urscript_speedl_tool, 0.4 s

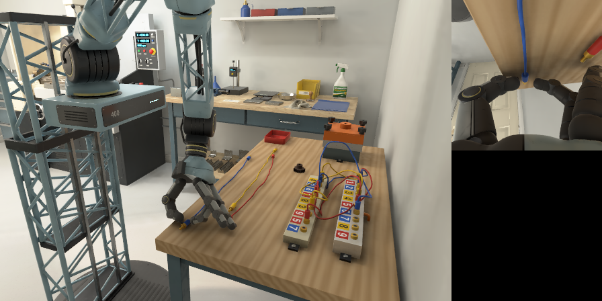R -104 456 689, -12 84 -52, 89 -15 -44, 24, tips 0 -25 158, 30 119 162, 0 23 160, -30 125 157. Base. Camera 1350, 0 35 94, 100 0 0

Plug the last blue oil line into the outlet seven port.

speedl(in_tool([0.011, -0.003, 0.021, 0.00, 0.00, 0.00]), a=5)
rq_move(215)
set_thumb([0.000, 0.000, 0.000])
set_index([0.000, 0.000, 0.000])
set_middle([0.000, 0.000, 0.000])
set_ring([0.000, 0.000, 0.000])
set_base([0.000, 0.000, 0.000])
